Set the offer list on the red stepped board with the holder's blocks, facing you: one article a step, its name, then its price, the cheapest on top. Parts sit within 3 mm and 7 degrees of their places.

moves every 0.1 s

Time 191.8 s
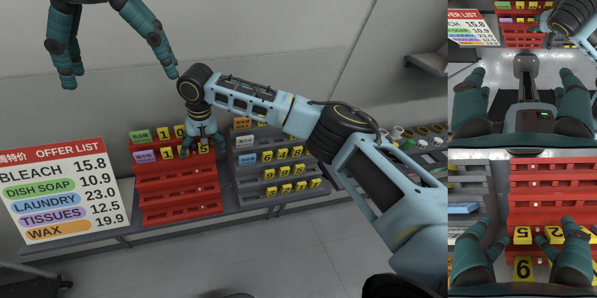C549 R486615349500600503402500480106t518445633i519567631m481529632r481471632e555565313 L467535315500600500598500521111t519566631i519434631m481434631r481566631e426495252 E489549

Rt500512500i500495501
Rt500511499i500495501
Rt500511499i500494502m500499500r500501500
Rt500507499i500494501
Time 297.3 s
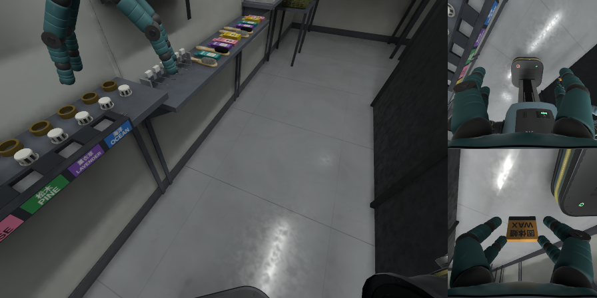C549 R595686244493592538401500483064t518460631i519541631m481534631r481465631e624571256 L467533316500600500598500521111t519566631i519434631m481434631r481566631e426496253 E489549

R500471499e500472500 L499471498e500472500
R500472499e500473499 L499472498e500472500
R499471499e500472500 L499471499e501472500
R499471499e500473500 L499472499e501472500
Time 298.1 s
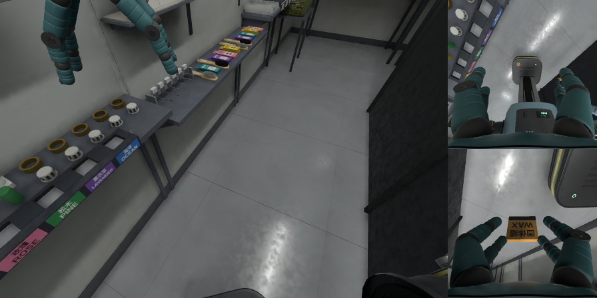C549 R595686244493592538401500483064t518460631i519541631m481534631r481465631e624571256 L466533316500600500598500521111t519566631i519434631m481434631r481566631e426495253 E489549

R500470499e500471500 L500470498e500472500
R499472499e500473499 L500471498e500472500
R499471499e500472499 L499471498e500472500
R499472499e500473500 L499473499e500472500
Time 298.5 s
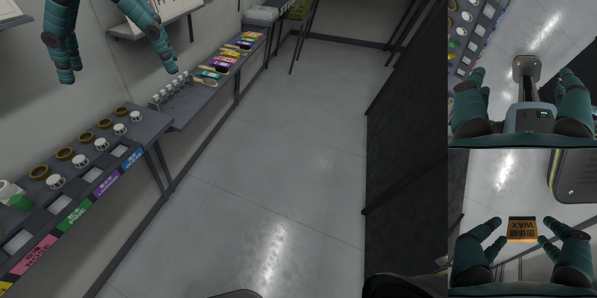C549 R595686244493592538401500483064t518460631i519541631m481534631r481465631e624571256 L467533316500600500598500521111t519566631i519434631m481434631r481566631e426496253 E489549

R500472500e500473500 L499472499e500472500
R500472500e500473500 L499472499e500472500
R500472499e500473500 L499472499e500472500
R499472499e500473500 L499472498e500472500
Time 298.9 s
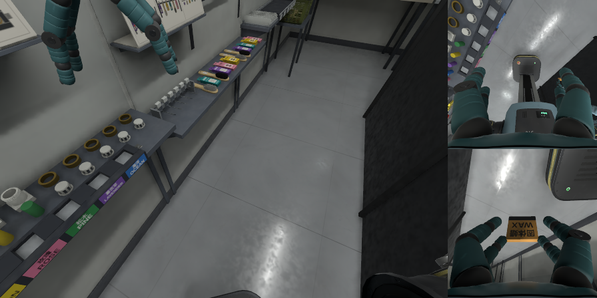C549 R595686244493592538401500483064t518460631i519541631m481534631r481465631e624571256 L467533316500600500598500521111t519566631i519434631m481434631r481566631e426496253 E489549

R499472499e500473500 L499472498e500472500
R499472499e500473500 L499472498e500472500
R500471499e500472500 L499471499e500472500
R500471500e500472500 L499472499e500472500
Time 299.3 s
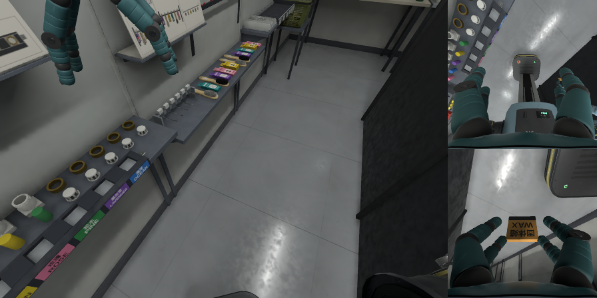C549 R595686244493592538401500483064t518460631i519541631m481534631r481465631e624571256 L467533316500600500598500521111t519566631i519434631m481434631r481566631e425494253 E489549

R500472500e500473499 L499473499e500472500
R499475500e499475499 L499475498e499472500
R499479499e498479499 L499479498e498474500
R499484499e499485499 L499484498e499480500
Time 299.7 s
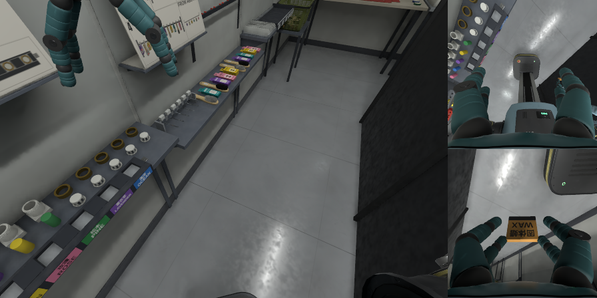C549 R595687244493592538401500483064t518460631i519541631m481534631r481465631e624571256 L467534316500600500598500521111t519566631i519434631m481434631r481566631e425494253 E489549

R500489499 L499490499e500487500
L499494499
hold
hold
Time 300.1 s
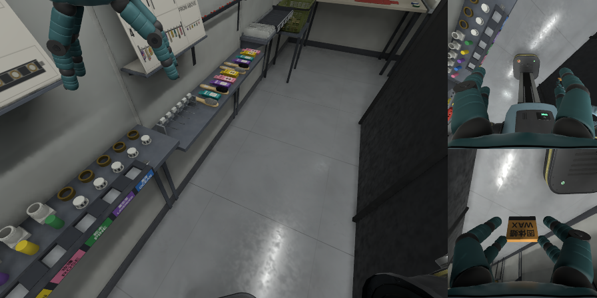C549 R595688244493592538401500483064t518460631i519541631m481534631r481465631e624573256 L467535316500600500598500521111t519566631i519434631m481434631r481566631e425496253 E489549

hold
R499499499
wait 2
B499501500
B494505500
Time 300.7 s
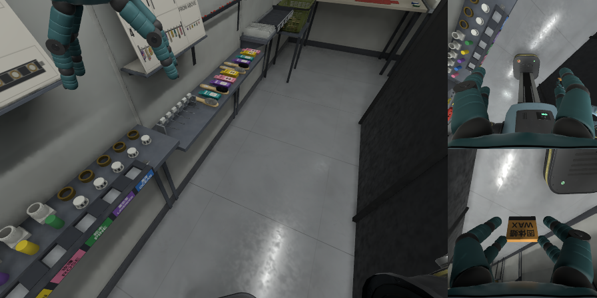C549 R595688244493592538401499483064t518460631i519541631m481534631r481465631e624573255 L467535316500600500598500521111t519566631i519434631m481434631r481566631e425496253 E489549

B487511500
B480518500
R498498497501500499500 B474523500
B468529500
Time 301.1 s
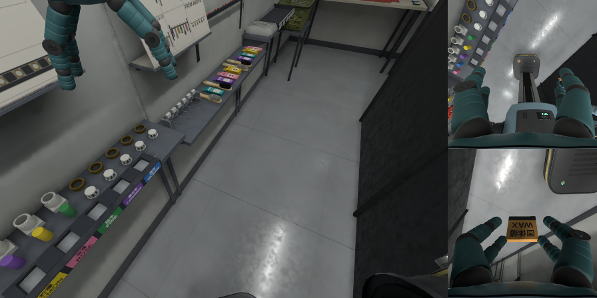C549 R595688244493592538401500483064t518460631i519541631m481534631r481465631e625573257 L466535315500600500598500521111t519566631i519434631m481434631r481566631e425495254 E489549

B462533500
B457537499
B454541499
B452544500
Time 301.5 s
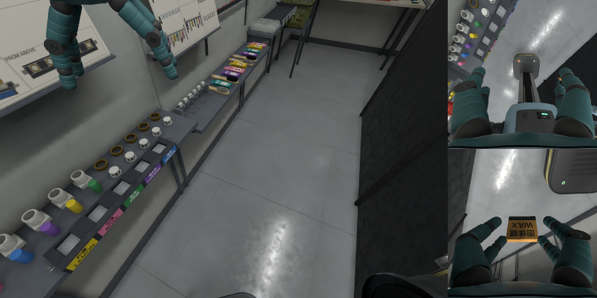C549 R595688244493592538401500483064t518460631i519541631m481534631r481465631e625573258 L466535315500600500598500521111t519566631i519434631m481434631r481566631e426495256 E489549

B449545500
B448545500
B448545499
B450545499
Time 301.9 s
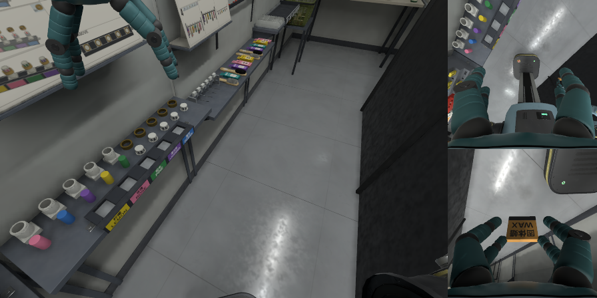C549 R595688244494592538401500483064t518460631i519541631m481534631r481465631e626573259 L467535316500600500598500521111t519566631i519434631m481434631r481566631e427496257 E489549

B452543500
B455540500
B458536500
B463532500
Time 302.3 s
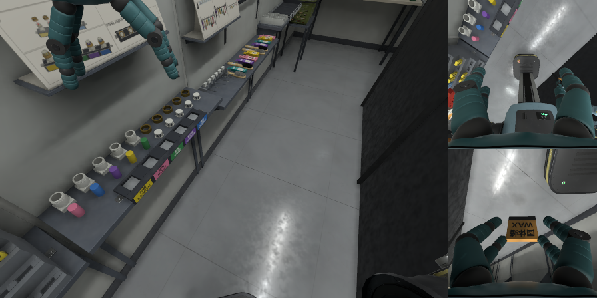C549 R595688245494592539401500483064t518460631i519541631m481534631r481465631e626573258 L467535316500600500598500521111t519566631i519434631m481434631r481566631e427496256 E489549

B469528500
B475522499
B482516499
B489510500
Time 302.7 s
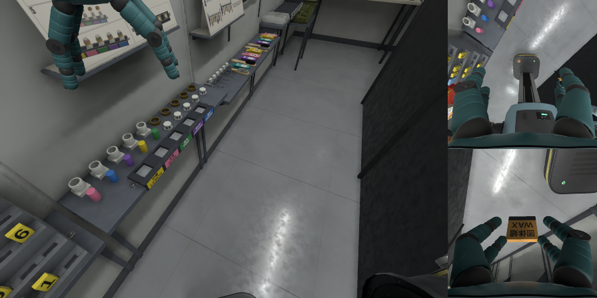C549 R595688245494592539401500483064t518460631i519541631m481534631r481465631e625573257 L467535316500600500598500521111t519566631i519434631m481434631r481566631e426496255 E489549

B495505501
B498504506
B497509514
B494517524
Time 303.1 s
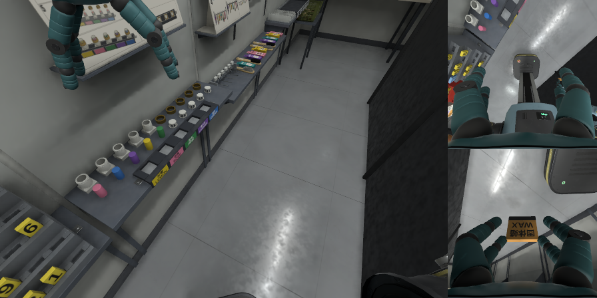C549 R594688244493592538401500483064t518460631i519541631m481534631r481465631e623573254 L466535316499600500598501521111t519566631i519434631m481434631r481566631e425495253 E488549

B492524535
B489530545
B487536553
B485541560
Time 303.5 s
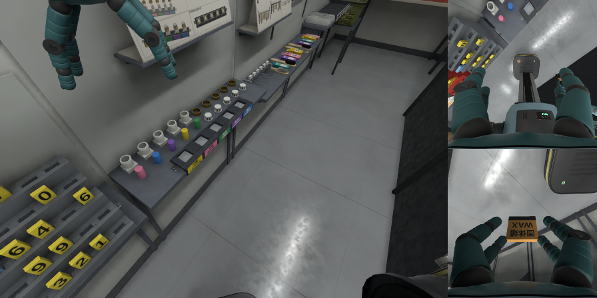C549 R595688244494592538401500483064t518460631i519541631m481534631r481465631e627573254 L466535316500600500598500521111t519566631i519434631m481434631r481566631e427496255 E489549

B483545566
B481548571
B480551576
B479553579
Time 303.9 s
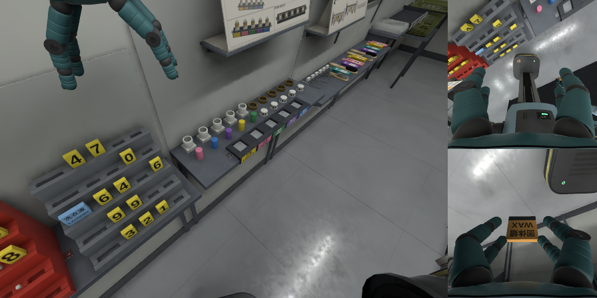C549 R595688244493592538401500483064t518460631i519541631m481534631r481465631e628573253 L466535315500600500598500521111t519566631i519434631m481434631r481566631e429495256 E489549

B479553580
B479553579
B479552577
B480550575
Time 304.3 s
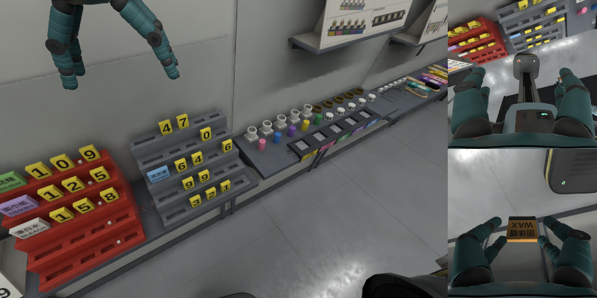C549 R595688244494592538401500483064t518460631i519541631m481534631r481465631e628573253 L467535316500600500598500521111t519566631i519434631m481434631r481566631e429495256 E489549

B481547571
B483544565
B486539558
B488534550
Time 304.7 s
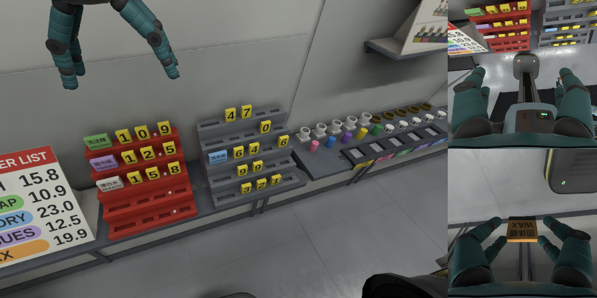C549 R596688244494592538401501483064t518460631i519541631m481534631r481465631e627573254 L467535316500600500598500521111t519566631i519434631m481434631r481566631e429496256 E489549

B490528541
B492522532
B495515522
B497508512
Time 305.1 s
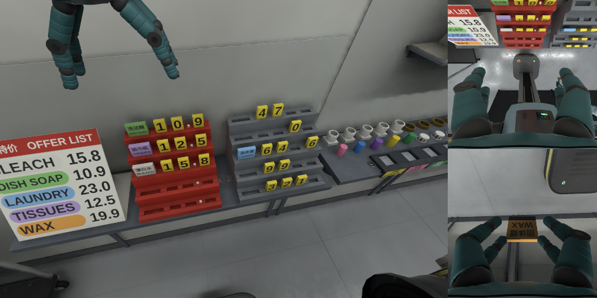C549 R596688245494592538401501483064t518460631i519541631m481534631r481465631e626573256 L467535316500600500598500521111t519566631i519434631m481434631r481566631e427496254 E489549

hold
hold
hold
hold
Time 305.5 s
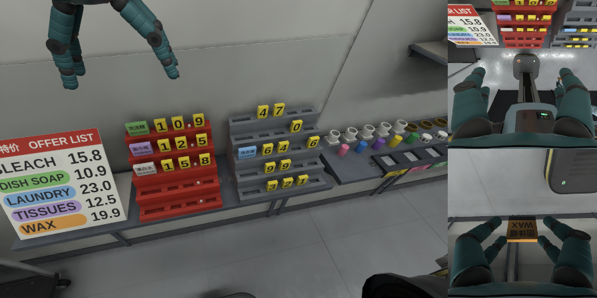C549 R595688244493592538401500483064t518460631i519541631m481534631r481465631e624573255 L467535316500600500598500521111t519566631i519434631m481434631r481566631e425496253 E489549

hold
hold
hold
hold
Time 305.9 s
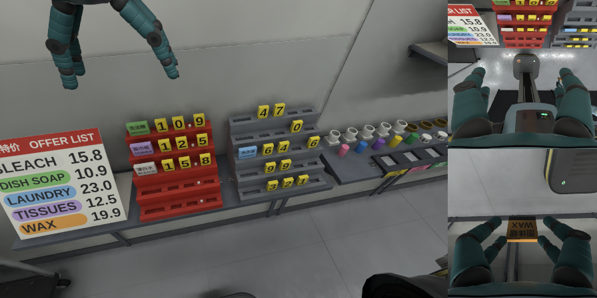C549 R595688244494592538401500483064t518460631i519541631m481534631r481465631e624573256 L467535316500600500598500521111t519566631i519434631m481434631r481566631e425496253 E489549

R496499503
R490497508
R479494516
R470492524
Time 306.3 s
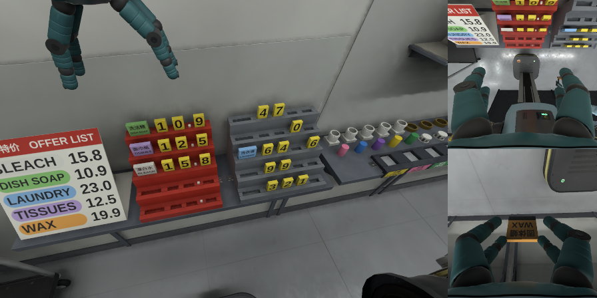C549 R591687248494592538401500483064t518460631i519541631m481534631r481465631e624573256 L467535316500600500598500521111t519566631i519434631m481434631r481566631e425496253 E489549

R461489531
R455488537
R451486539
R449485539
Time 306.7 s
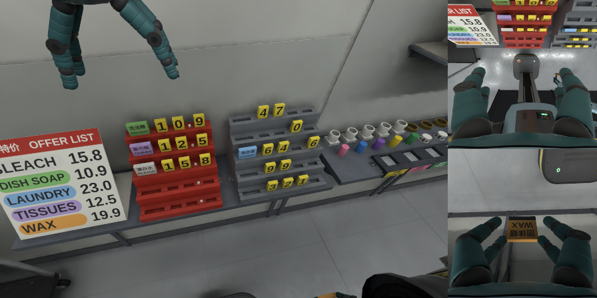C549 R577683259494592538401501483064t518460631i519540631m481534631r481465631e624573258 L467535316500600500598500521111t519566631i519434631m481434631r481566631e425496253 E489549

R448483538501499501500
R448482537
R447481536
R447479534
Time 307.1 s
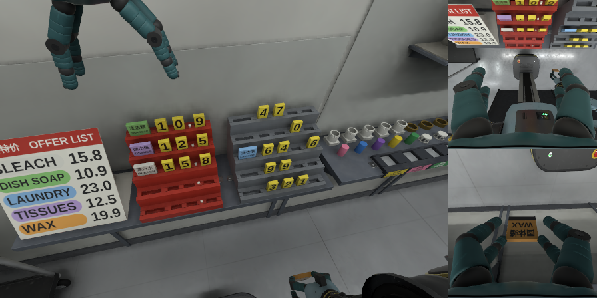C549 R561678271493592539402500482064t518460631i519540631m481534631r481465631e622577261 L467535316500600500598500521111t519566631i519434631m481434631r481566631e425496253 E489549

R446478532501499500500
R446477531
R445478529e477532520
R444478528
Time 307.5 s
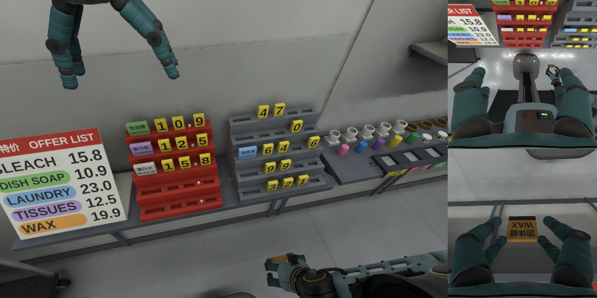C549 R544671281493592539402500482064t518460631i519540631m481534631r481465631e617586265 L467535316500600500598500521111t519566631i519434631m481434631r481566631e425495253 E489549

R443476525501499501500
R443473522
R444469519
R445466515501499500500
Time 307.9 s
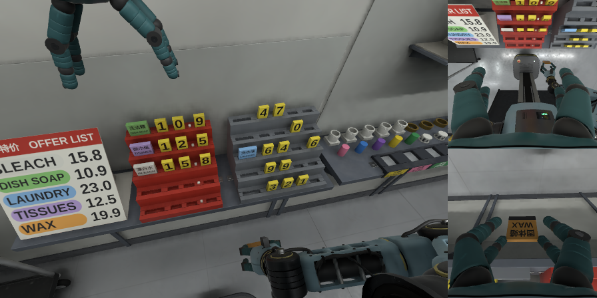C549 R526662289492592540402500481064t518460631i519540631m481534631r481465631e606597272 L467535316500600500598500521111t519566631i519434631m481434631r481566631e425495253 E489549

R447462512
R448459509
R448459508
R448460507501500500500
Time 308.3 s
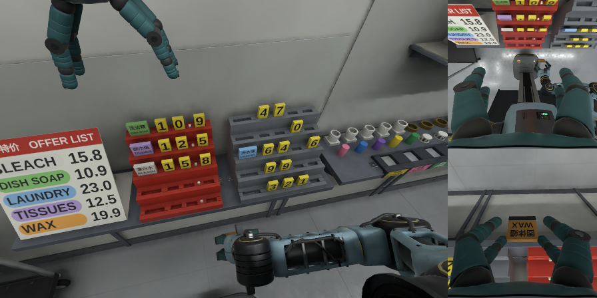C549 R509650292492591540402500480064t518460631i519540631m481534631r481465631e591606278 L467535316500600500598500521111t519566631i519434631m481434631r481566631e426495253 E489549

R447460507
R447461506501499501500
R446461506501499501500
R446461506
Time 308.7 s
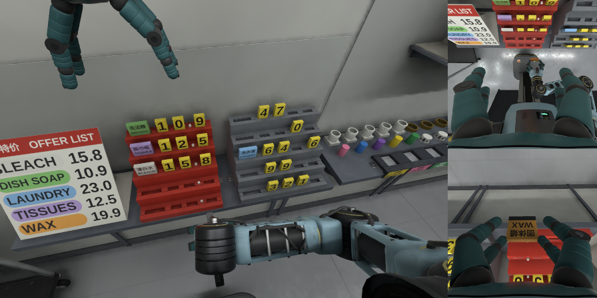C549 R492638295492591540402500480064t518460631i519540631m481534631r481465631e571610284 L467535316500600500598500521111t519566631i519434631m481434631r481566631e426495253 E489549

R447461507e435486523
R447461508e438472531
R446462510e441463532
R446464512e444461526
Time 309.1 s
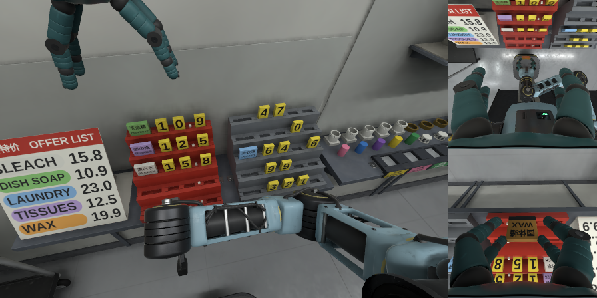C549 R475626298492591541402501480064t518460631i519540631m481534631r481465631e550604292 L467535316500600500598500521111t519566631i519434631m481434631r481566631e426495253 E489549

R446467516e449456523
R447471522e455450523
R449478530501499501500e463447521
R453486537e469455514
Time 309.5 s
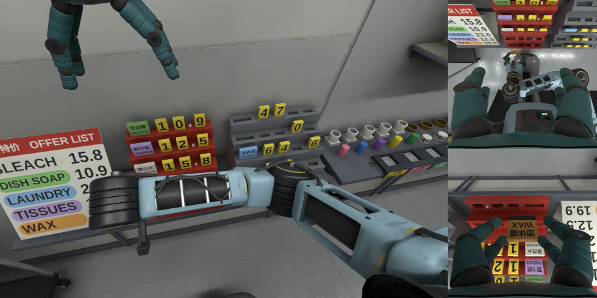C549 R457617305493591541402501480064t518460631i519540631m481534631r481465631e534589299 L467535315500600500598500521111t519566631i519434631m481434631r481566631e426495253 E489549

R461497541
R470507540
R481516532
R489521523
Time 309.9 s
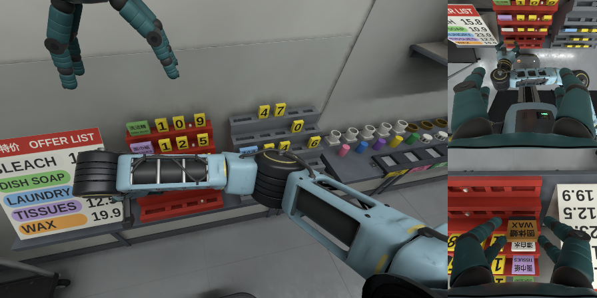C549 R448619316493591541402501480064t518460631i519540631m481534631r481465631e527581300 L467535315500600500598500521111t519566631i519434631m481434631r481566631e426495252 E489549

R496520514
R499516507
R501510503
hold
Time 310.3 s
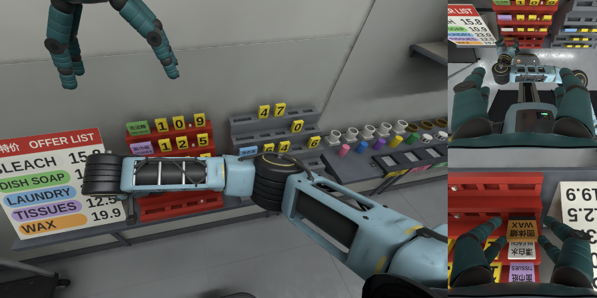C549 R446624319492591541402501479064t518460631i519540631m481534631r481465631e527582299 L467535315500600500598500521111t519566631i519434631m481434631r481566631e426495252 E489549

hold
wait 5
R502500499
hold
hold
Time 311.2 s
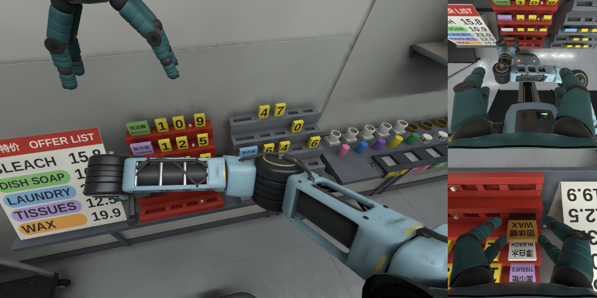C549 R447625320491591541402500479064t518460631i519540631m481534631r481465631e528582299 L467535315500600500598500521111t519566631i519434631m481434631r481566631e426495252 E489549

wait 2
R501500498
R501501498
R501503498
R501505498
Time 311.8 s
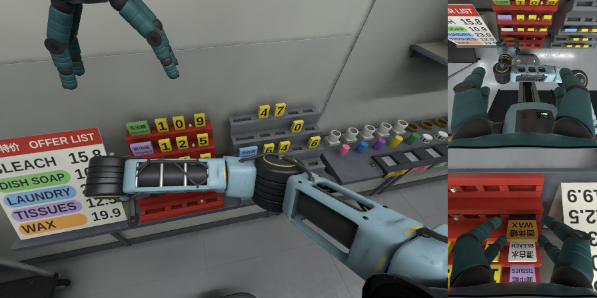C549 R447626319491591541402500479064t518460631i519540631m481534631r481465631e528583299 L467535315500600500598500521111t519566631i519434631m481434631r481566631e426495252 E489549

R501507499
R501507499
R501507499
R501507499
